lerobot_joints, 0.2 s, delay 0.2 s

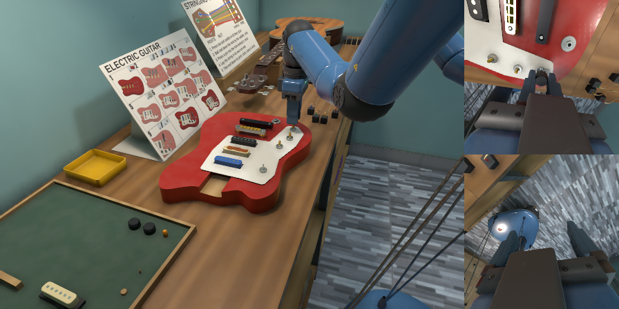R joints 31 -3 116 0 -113 -28, 357 -382 118, 0 0 -100, -5 -100 0, 94. L joints -34 24 76 0 -100 56, 494 -67 94, 0 -1 -100, 37 -93 1, 24. Torso joints 771. Base. Camera 8 630 529, 61 -57 -55, -70 -71 -4
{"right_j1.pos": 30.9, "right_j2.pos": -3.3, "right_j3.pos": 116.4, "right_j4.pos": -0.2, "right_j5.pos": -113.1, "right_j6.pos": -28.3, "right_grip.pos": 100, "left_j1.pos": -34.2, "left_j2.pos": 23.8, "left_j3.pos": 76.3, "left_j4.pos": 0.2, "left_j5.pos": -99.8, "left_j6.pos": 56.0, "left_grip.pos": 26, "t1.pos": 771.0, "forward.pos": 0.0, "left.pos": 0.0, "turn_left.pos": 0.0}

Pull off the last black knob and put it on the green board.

{"right_j1.pos": 30.9, "right_j2.pos": -3.3, "right_j3.pos": 116.5, "right_j4.pos": -0.2, "right_j5.pos": -113.1, "right_j6.pos": -28.2, "right_grip.pos": 100, "left_j1.pos": -26.6, "left_j2.pos": 16.7, "left_j3.pos": 90.5, "left_j4.pos": 0.3, "left_j5.pos": -107.1, "left_j6.pos": 48.5, "left_grip.pos": 0, "t1.pos": 770.9, "forward.pos": 0.0, "left.pos": -0.1, "turn_left.pos": 0.0}
